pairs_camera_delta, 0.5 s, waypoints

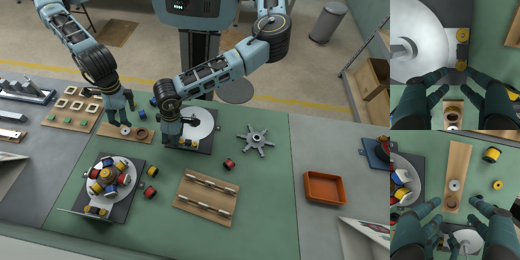R -239 -48 656, -1 53 85, 0 -85 53, 48, tips 19 -32 131, 19 32 131, -19 32 131, -19 -32 131. L -75 25 695, -1 53 85, -18 84 -52, 27, tips 19 24 132, 19 -19 131, -19 -19 131, -19 18 131. Base. Camera 647, 0 -53 -85

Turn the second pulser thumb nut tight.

R: position x=-2 y=-1 z=+1 rotation rx=-0.1 ry=+0.1 rz=+0.0 grip=+1 thumb thumb_x=+0 thumb_y=+0 thumb_z=+0 index index_x=+0 index_y=+0 index_z=+0 middle middle_x=+0 middle_y=+0 middle_z=+0 ring ring_x=+0 ring_y=+0 ring_z=+0 | L: position x=+23 y=+8 z=-5 rotation rx=+0.1 ry=+0.1 rz=-0.1 grip=-6 thumb thumb_x=+0 thumb_y=-6 thumb_z=-2 index index_x=+0 index_y=+1 index_z=+0 middle middle_x=+0 middle_y=+0 middle_z=+0 ring ring_x=+0 ring_y=+0 ring_z=+0 | base forward=+0 left=+0 turn_left=+0.0
